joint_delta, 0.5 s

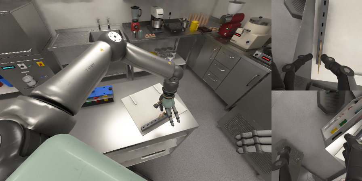R joints -17 129 29 136 -66 30 68, 377 -306 366, 0 0 -100, 0 100 0, 126, tips 0 -75 145, 23 74 147, 0 74 147, -23 74 147. L joints 99 10 -120 84 -59 15 40, 543 29 142, -5 -5 -100, 58 81 -7, 18, tips 0 19 145, 23 -103 129, 0 -17 147, -23 -102 129. Torso joints 924. Base. Head 25 47. Camera 127 32 750, 61 29 -74, 43 -90 0

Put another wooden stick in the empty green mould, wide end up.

L500504499503501498499501t500501500i500500500m500500500r500500500 B500500500 E499500
